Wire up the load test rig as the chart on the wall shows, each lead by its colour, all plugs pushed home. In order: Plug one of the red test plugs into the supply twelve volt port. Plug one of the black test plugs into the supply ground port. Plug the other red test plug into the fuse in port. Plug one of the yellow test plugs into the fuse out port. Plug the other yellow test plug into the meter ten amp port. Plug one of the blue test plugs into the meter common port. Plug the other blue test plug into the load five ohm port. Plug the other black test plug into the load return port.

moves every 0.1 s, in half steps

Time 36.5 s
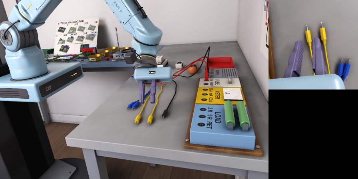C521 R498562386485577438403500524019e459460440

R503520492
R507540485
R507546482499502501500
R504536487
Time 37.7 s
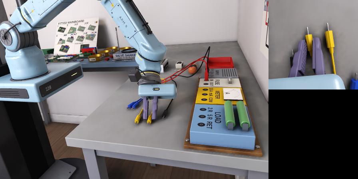C521 R499573382484576437403500525011e464470437

hold
hold
hold
R501486501506504494500
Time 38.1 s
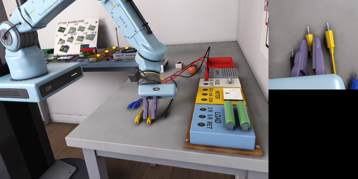C521 R499573382484576437403500525010e464470437

R503458503516510485500
R507442507520516478500
R514450514523518475500
R522468520524518476500
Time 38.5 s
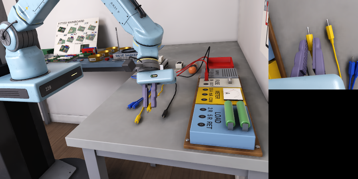C521 R501564384490586450407510535010e455460432

R527478521524518476500
R531486526523518475500
R532492527523518475500
R532492527523518475500
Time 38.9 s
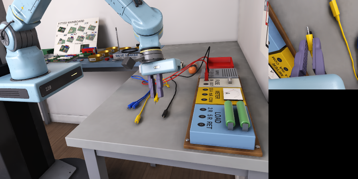C521 R507560389501594466415519550010e450457426

R532490527523518475500
R534490529524520476500
R535492527524518476500
R534492526523518475500
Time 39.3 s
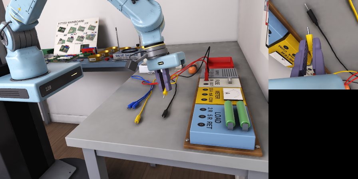C521 R515558395515597482427523565010e446457421

R534490529523518475500
R534490529523518475500
R534492526523518475500
R534490526523518475500
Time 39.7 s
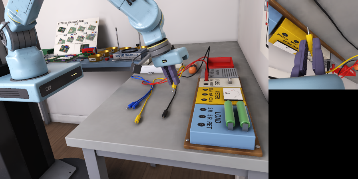C521 R523556401532595495442523578010e443458416

R535488527523518475500
R535488527523518475500
R535488527523516475500
R535488527523516475500
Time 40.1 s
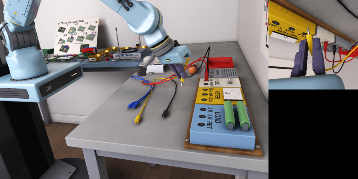C521 R530553407549587505457518589010e440460411

R535488527524518476500
R537492526526518475500
R539498523523518475500
R545508520521518476500
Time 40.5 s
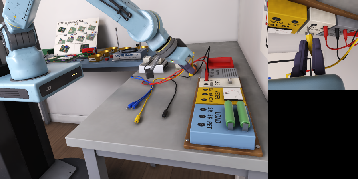C521 R538551413565575512473508596010e439465407

R551520517521516476500
R541522510516512482500
R518512504
hold
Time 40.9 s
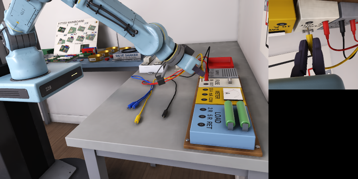C521 R547555415575564514482500598010e442474404

R499500499500500500500
hold
hold
hold
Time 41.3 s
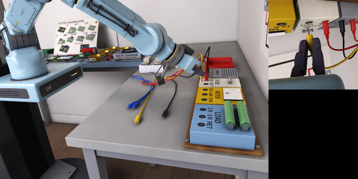C521 R547555415575564514482500598010e442474404

R516504504
R527508507
R521512507
R506512503
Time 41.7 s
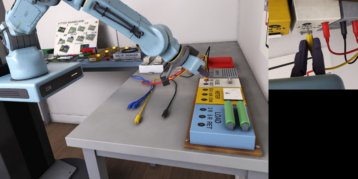C521 R550557416575564514482500598010e445477405

R500512500
R500512500
hold
R500504500
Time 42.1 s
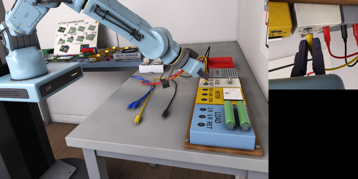C521 R550558416575564514482500598010e446478405

hold
hold
R500514500
R500524500
R500532500
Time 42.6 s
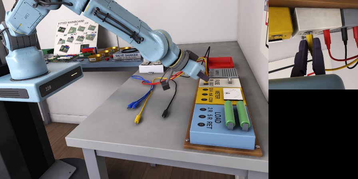C521 R550560416576564514482500598010e446479405

R500534500
hold
hold
R500514500
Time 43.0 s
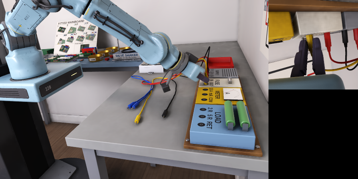C521 R550561416577563514482501598010e446481404

R500506500
R500504500
hold
hold
R500504500500500503510
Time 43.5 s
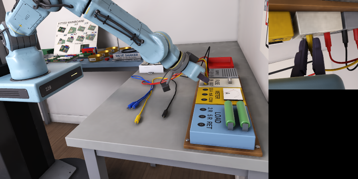C521 R550561416576564514482500598010e446481404

R500504500500500503509
R500502500
hold
R484486498499500501500
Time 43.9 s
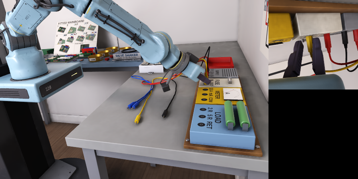C521 R550562416575565514482500598019e446480405

R459464495496498504500
R441454491490492510500
R439466487483486517500
R445482481480484522500
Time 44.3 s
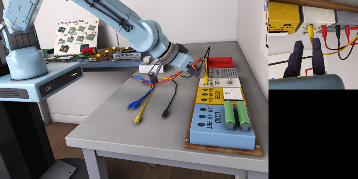C521 R539554414570571513476506597019e440468406

R455494483479482524500
R459500484477482525500
R462502484477482525500
R463502483479482524500
